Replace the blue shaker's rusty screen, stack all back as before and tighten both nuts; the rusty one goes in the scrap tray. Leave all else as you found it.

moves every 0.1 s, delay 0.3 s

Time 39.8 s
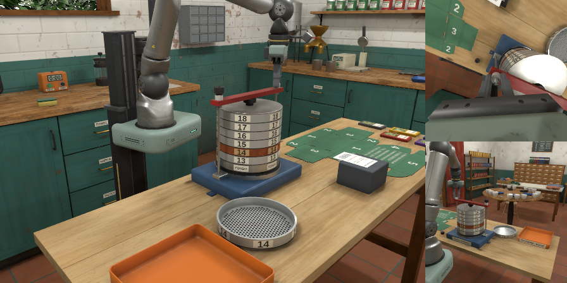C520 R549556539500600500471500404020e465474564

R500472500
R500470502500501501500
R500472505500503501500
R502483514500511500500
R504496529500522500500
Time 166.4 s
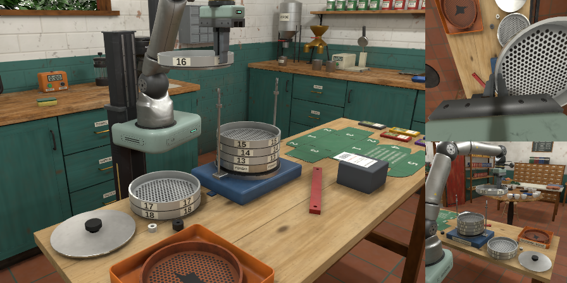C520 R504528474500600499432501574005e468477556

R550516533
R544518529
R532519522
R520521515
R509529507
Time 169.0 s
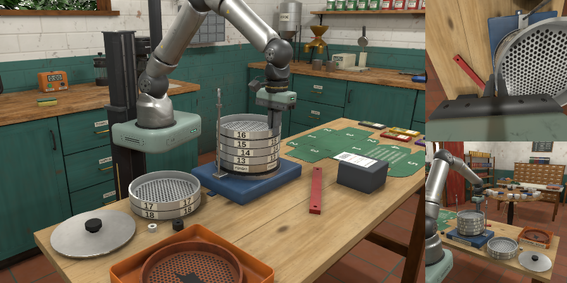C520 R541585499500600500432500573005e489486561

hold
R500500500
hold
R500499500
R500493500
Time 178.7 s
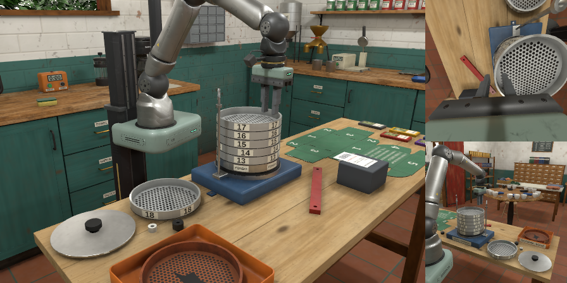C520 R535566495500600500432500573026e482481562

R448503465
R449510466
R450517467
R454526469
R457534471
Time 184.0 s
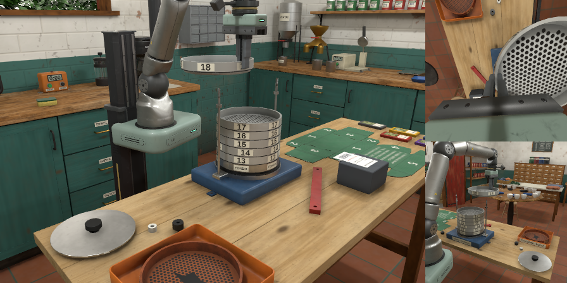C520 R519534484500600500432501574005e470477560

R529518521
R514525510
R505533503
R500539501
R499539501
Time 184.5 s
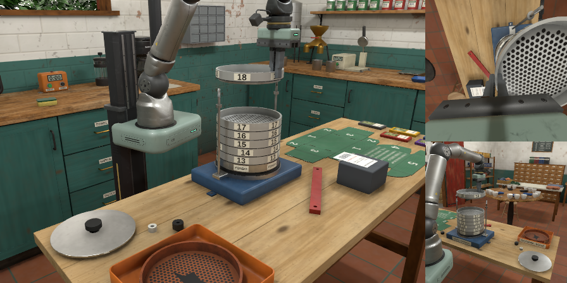C520 R541544498501600500432501573005e478479564

R499530500
R499517500
R499507501
hold
hold
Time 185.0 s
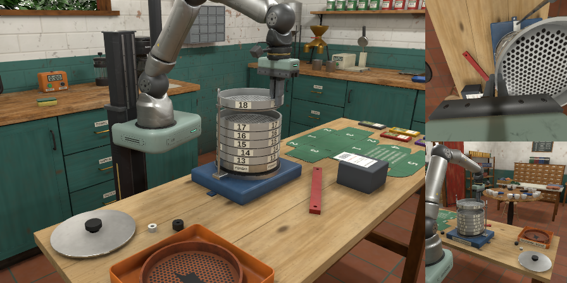C520 R542563498501600500432501573005e482481563

hold
R499505500
R498511500
R499514500
R499513501
R499511501501500502500
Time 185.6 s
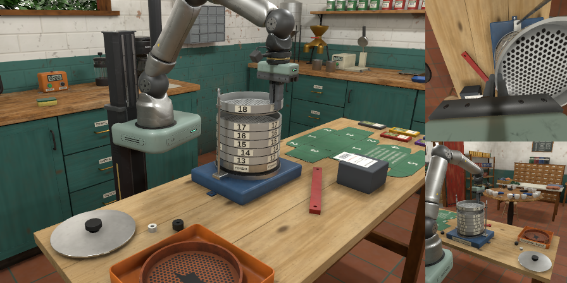C520 R541566498501600500432501573005e482481563

R499507500
R500503500
hold
hold
R500501500500500500521
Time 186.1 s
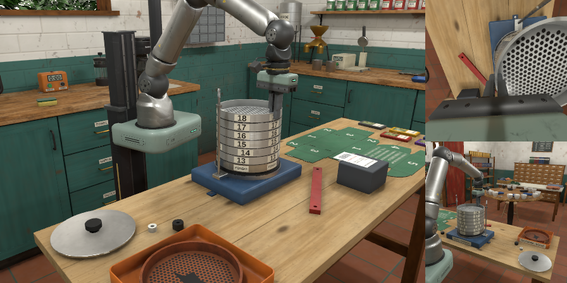C520 R541572499500600500432499573005e484483562

hold
hold
hold
R499499500500500500534
R499493500
R500484500
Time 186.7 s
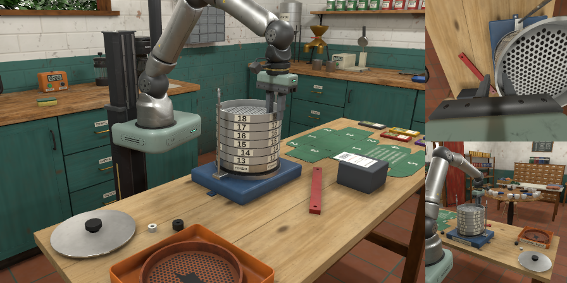C520 R541572498500600500432500573026e484483562

R499470499
R495458497
R484451492
R473451486
R460462479
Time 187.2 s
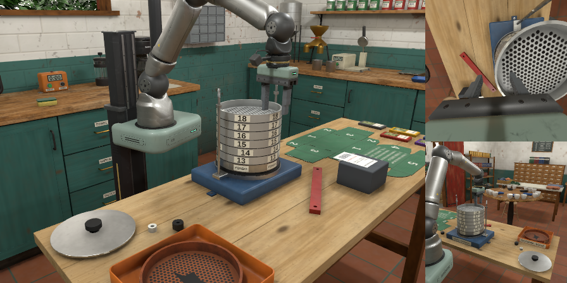C520 R541565498500600500432500573060e482481563

R451475474
R446488472
R444498471
R444507471
R444512471
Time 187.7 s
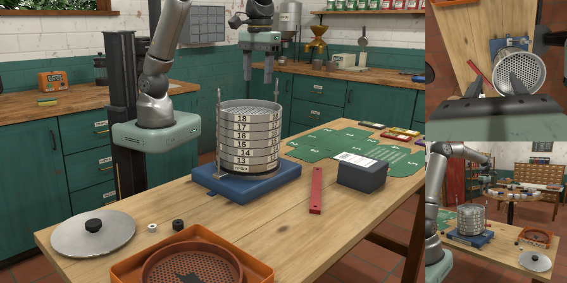C520 R523543489500600500432500573060e472476563

R445516471
R446520472
R448523472
R448525473
R449527474
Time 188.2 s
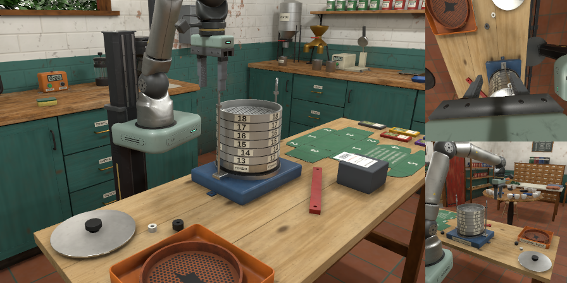C520 R492547474500600500432500573060e464475558

R450530474
R451532474
R452534475
R454536476
R456539477
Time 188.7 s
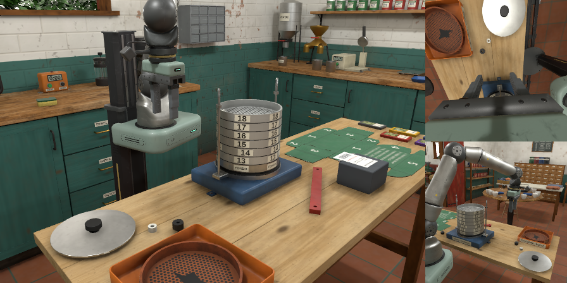C520 R464561459500600500432500573060e460479546

R457542478
R459544479
R464548481
R469551483
R476549488
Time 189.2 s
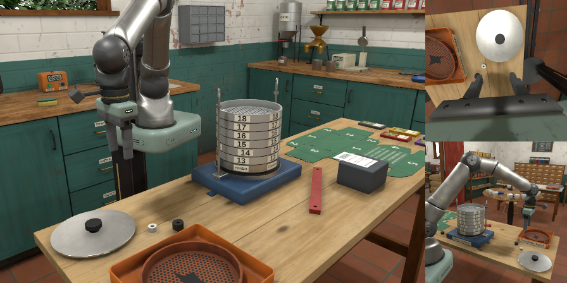C520 R438582446500600501432499573060e455490528

R484544492
R493533496
R498520499
R500508500
hold
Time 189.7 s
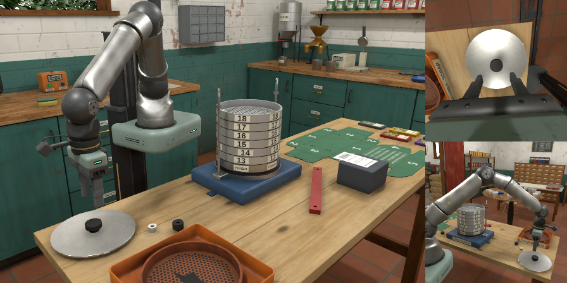C520 R423609438500600501432500573060e448505512

R500500500
hold
R500501500
R500505500
R500510500
R500518500
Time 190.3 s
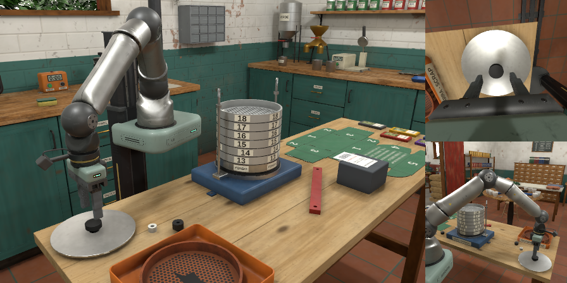C520 R422614438500600500432500573060e448508510

R500524501
R500521501
R500513500
R500506500
R500502500500500500460
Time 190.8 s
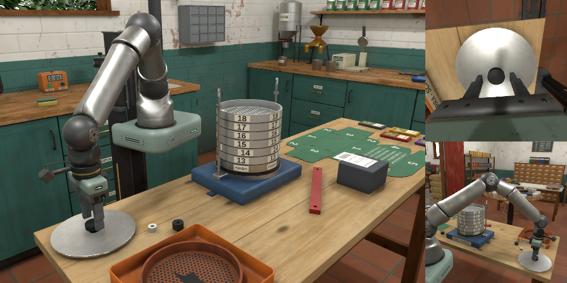C520 R422623438500600500432500573060e447512508

R500500500500500500460
R500500500500500500460
R500500500500500500490
R500499500500500500490
R500494500500500500490
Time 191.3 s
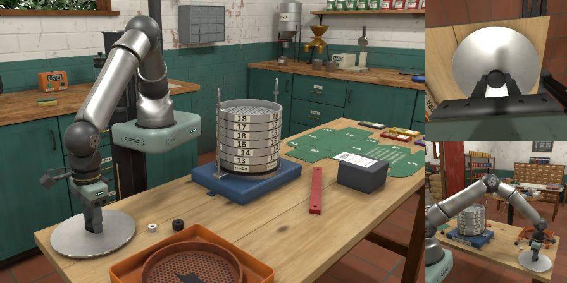C520 R422625438500600500432500573039e447513506

R500486500
R501472500
R503459502
R509447506
R514441511
R520440516500499500500
R524441519
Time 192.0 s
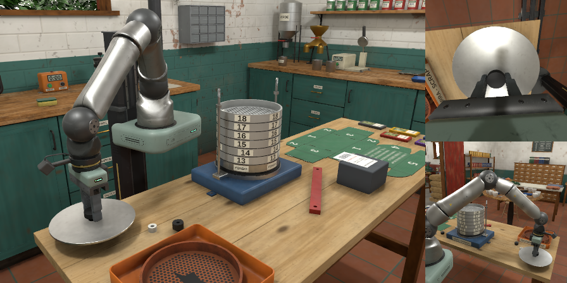C520 R423614438500600500432500573039e448507510

R529443522500499500500
R532446524
R535449527500498500500
R536452528
R538454530
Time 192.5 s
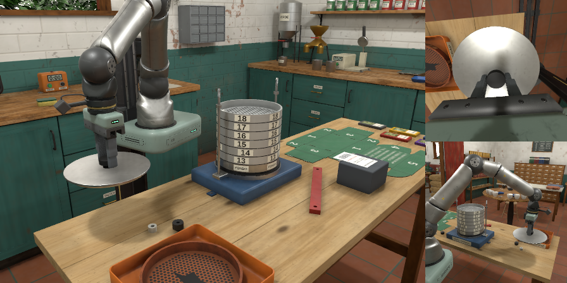C520 R434583447500600500431500572039e453489529

R541456531501498500500
R543458533
R544461533500498499500
R545463534
R546465535500498500500
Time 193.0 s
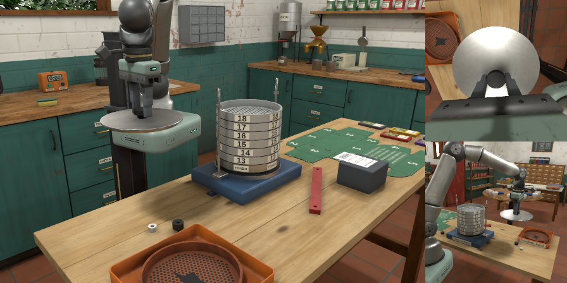C520 R455557463500600500429500571039e456476551

R547469536
R548472537500498500500
R549476538500498500500
R551480538500498500500
R551486539501498500500
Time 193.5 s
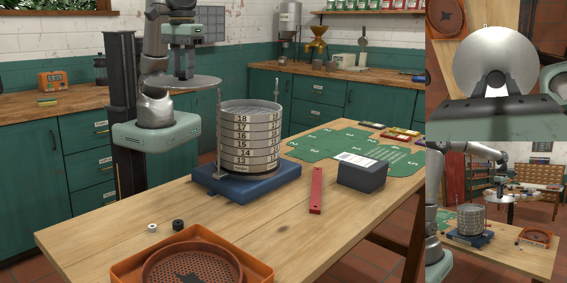C520 R479537482500600500427500569039e453470568

R551494540501498499500
R549506538500498499500
R545518535500498500500
R535533527500498500500
R525543519
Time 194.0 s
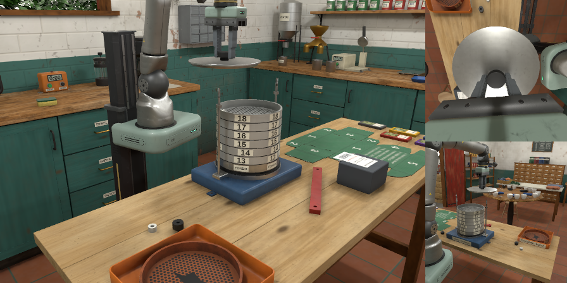C520 R507529503500600500425500566039e453469575

R513544511
R505540504
R501529501
R500516500
R499506500
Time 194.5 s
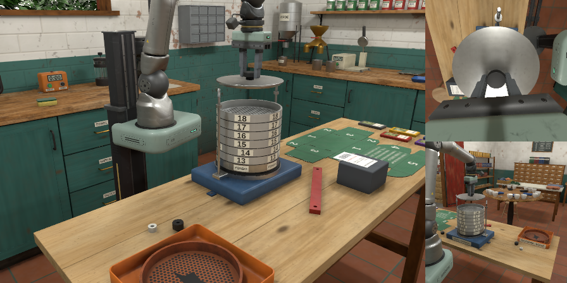C520 R524547516500600500423500564039e458470575

R499501500
hold
hold
R500505500
R500511500
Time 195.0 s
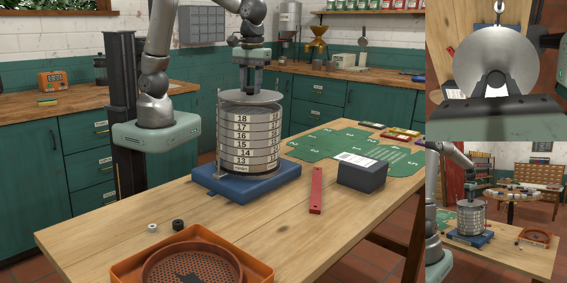C520 R525556517500600500423500564039e460470574

R500514500
R500513500
R500510500
R499508500
hold
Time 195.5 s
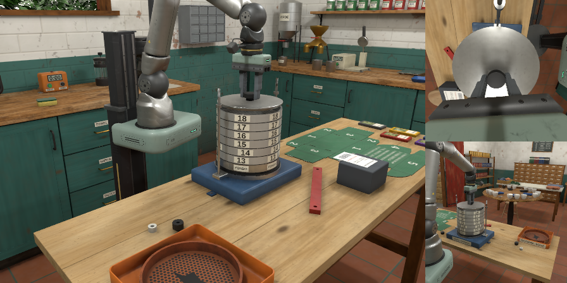C520 R525562517500600500423500564039e462471574

R500500500
hold
hold
R500500500500500500521
hold
hold
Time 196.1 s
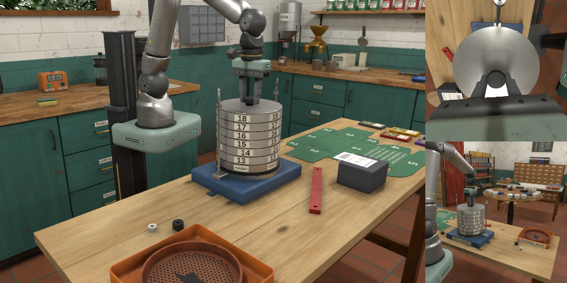C520 R525565516500600500423500564039e463471573

hold
R500496500
R500490500
R502483500500499500500
R505478499
R515480494500497500490
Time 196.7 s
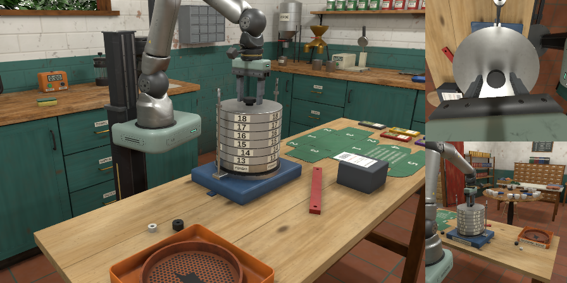C520 R525564516500600500423500564060e463471573

R530488488500493500500
R545498483500490500500
R554505480500489500500
R557512479500488500500
R557520479500488500500
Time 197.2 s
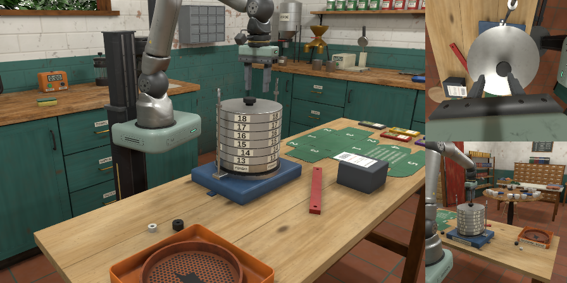C520 R532555514500600500420500559050e466472571

R554528479500488499500
R549537481500489499500
R540546484500491499500
R531554489500493499500
R520556492499496499500
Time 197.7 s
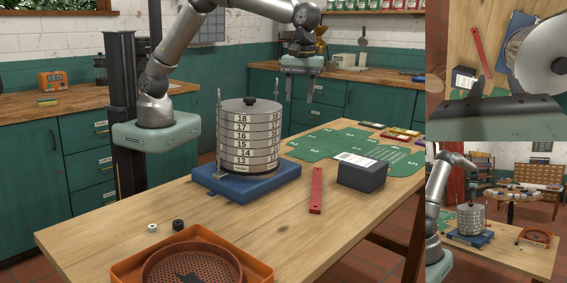C520 R562563503499600500408499540050e492489557

R510553496
R503542499
R501528500
R500515500500499500500
hold
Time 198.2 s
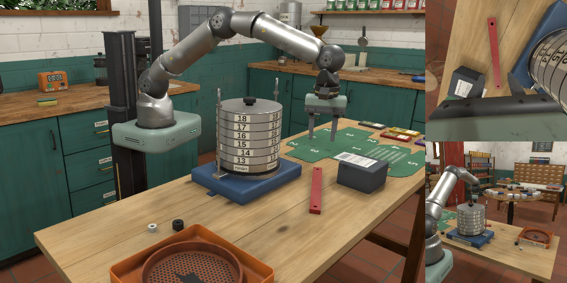C520 R577591497500600500405500530050e506508548

hold
hold
R499506499
R499513499
R499523500
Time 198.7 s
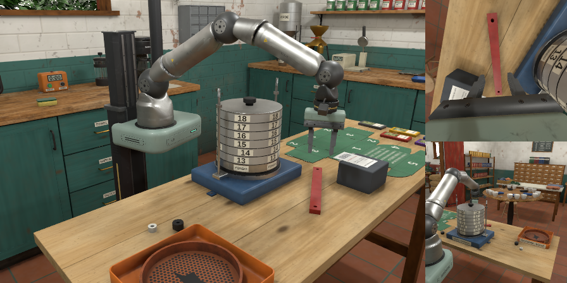C520 R577599497500600500404500529050e508510547

R500531500
R500537500
R500538500
R500536500
R500534500
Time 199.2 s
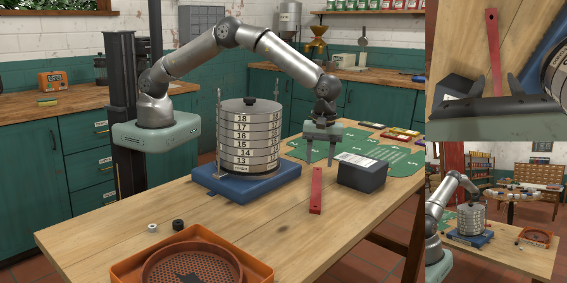C520 R577610496500600500404500529050e510514546

R500526500
R500516500
R500507500
R500502500500501500460
R500499500500501500460
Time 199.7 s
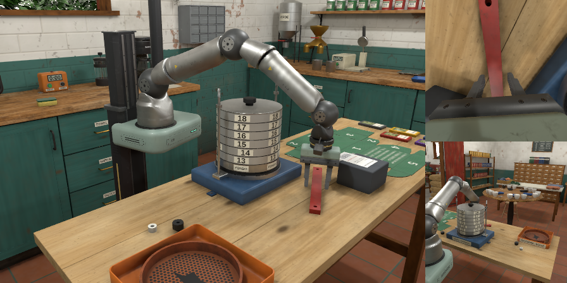C520 R577628496500600500404500529050e514523543

R500499500500500500468
hold
hold
R500494500
R500486500
R500474500
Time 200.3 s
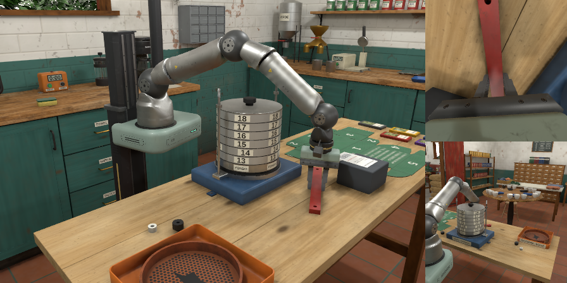C520 R577629496500600500404500530029e514524543

R500463500
R500450500
R500441500
R497437501500501500500
R494436503500502500500
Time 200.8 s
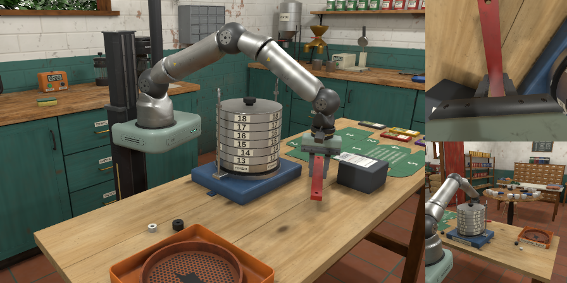C520 R577615496500600500404500530029e512519545

R489437505500503500500
R483438506500504500500
R477441508500507501500
R471444511500509501500
R465449513500510500500
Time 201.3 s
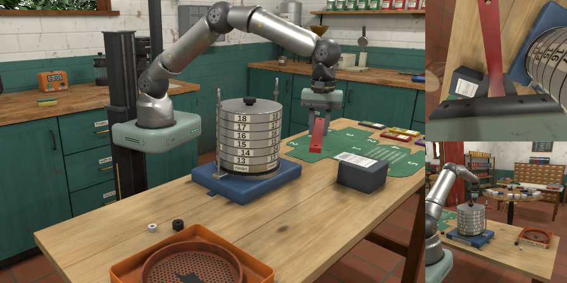C520 R573581498501600500406501533029e504503550

R459453515500511500500
R454459517501513501500
R450465519501514501500
R448473519500515500500
R449481520500515500500
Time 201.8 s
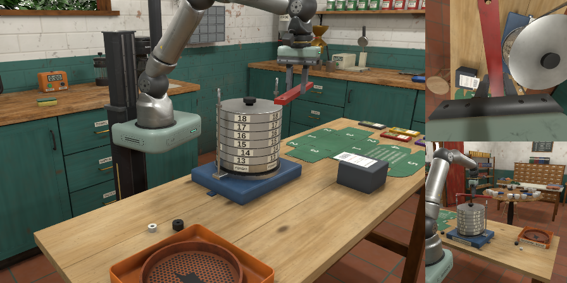C520 R554552505500600500413500550029e487484561

R456492517500513501500
R466501513500510501500
R480507507
R491509503501502500500
R498507500
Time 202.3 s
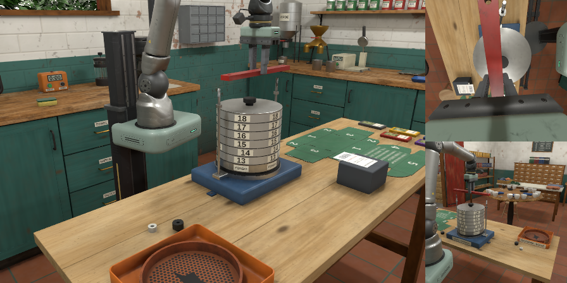C520 R528542515500600500429500571029e463471574

hold
hold
hold
R501503500
R501509501
R501517501
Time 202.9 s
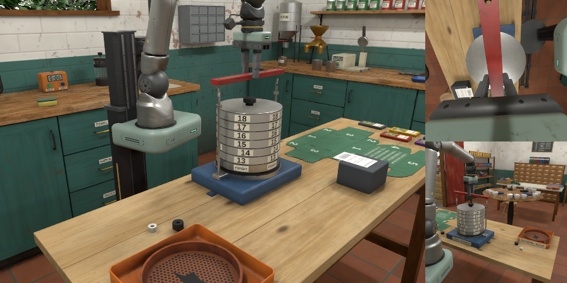C520 R524545516500600500432500573029e458470576

R500523500
R500524500
R500521500
R500515500
R500518500
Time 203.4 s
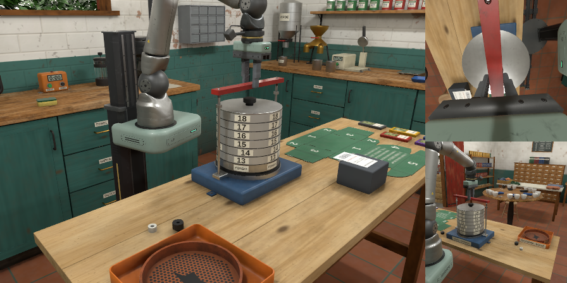C520 R525554517500600501432500573029e460470575

hold
R500517500
hold
hold
R500508500
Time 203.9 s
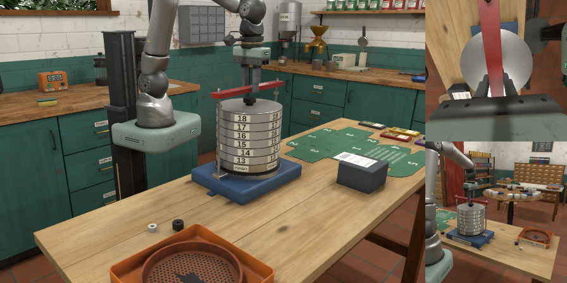C520 R525556517501600500432501573029e461470575

R500503500
R501502500
R501502499
R502502500
R502502501
R501502502
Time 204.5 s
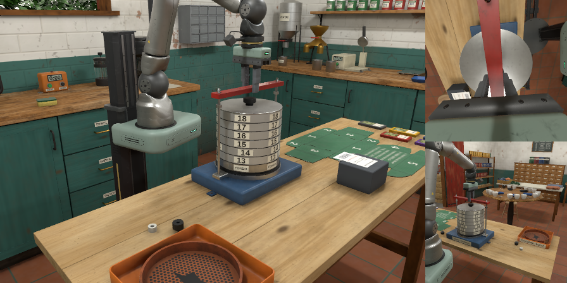C520 R525556517500600501432500573029e461471575

R500502502
R499502502
R499503502
R499503501
R499503499500500501500
hold
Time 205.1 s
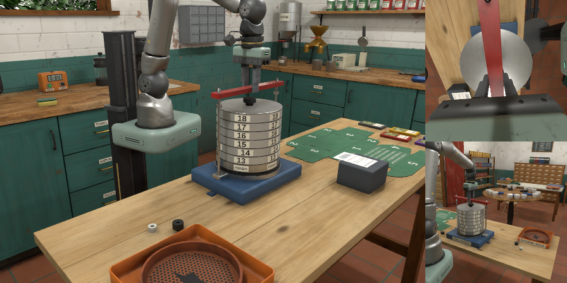C520 R525556517501600500432500573029e461470575

R500503498
R501504498
R502504499
R501501501
R500501501
R500505501
R500507501
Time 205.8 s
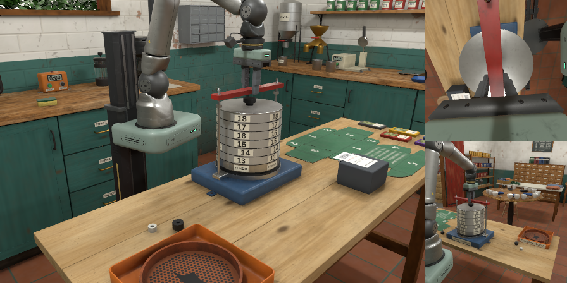C520 R525557516499600500432499573029e462471574

R500505500
hold
hold
R500500500500500500521
hold
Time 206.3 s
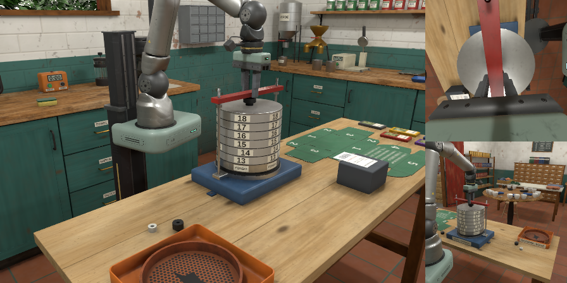C520 R525560517500600500432500573029e462471574

hold
hold
R500499500
R500493500
R500484500
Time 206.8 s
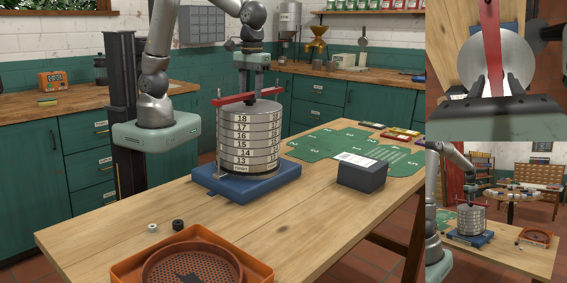C520 R525560517500600500432500573050e462471574

R497471497
R492460491500500500492
R482461480500499500500
R473470469500497500500
R465485459500497500500
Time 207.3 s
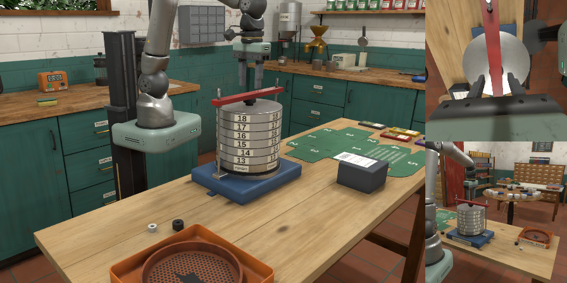C520 R524550516500600500432500573050e460470575

R460498454500497500500
R458510452500497500500
R459517453500497500500
R460524454500497500500
R461529456500497500500
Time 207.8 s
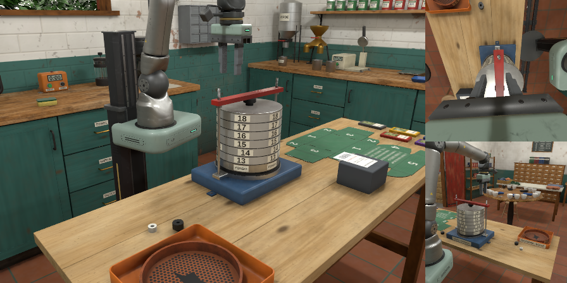C520 R506540496500600500428500570042e457470572

R463533458500497500500
R464536459499497500500
R466540461499497501500
R468542463
R470546465500498500500
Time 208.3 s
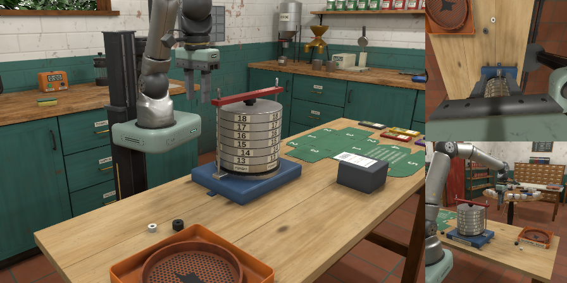C520 R484555471500600501424500565042e462475558

R472549468
R475552471499498500500
R478554474499498500500
R480557478499498500500
R485559482
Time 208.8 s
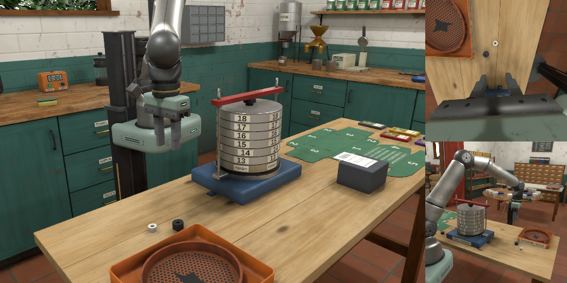C520 R467581452500600501422500562042e464486537

R490556488
R494549493500499500500
R498535497
R500521499
R501509501
